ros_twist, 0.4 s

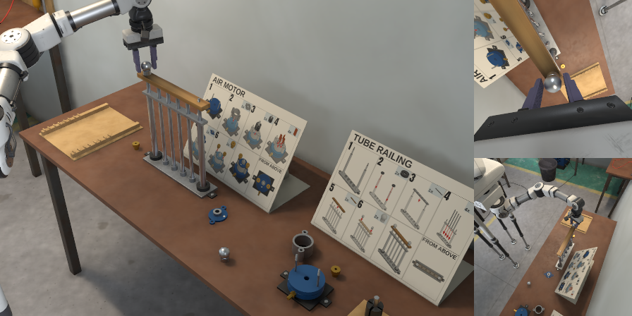R 820 152 347, 0 0 -100, -95 31 0, 40. Base. Camera -102 -1143 1117, 58 57 -58, 70 -72 0

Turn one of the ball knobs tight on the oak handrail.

twist: {linear: {x: 0.000, y: -0.001, z: -0.001}, angular: {x: 0.00, y: 0.00, z: 2.03}}
gripper: {position: 0.040}
cmd_vel: {linear: {x: 0.000, y: 0.000}, angular: {z: 0.000}}
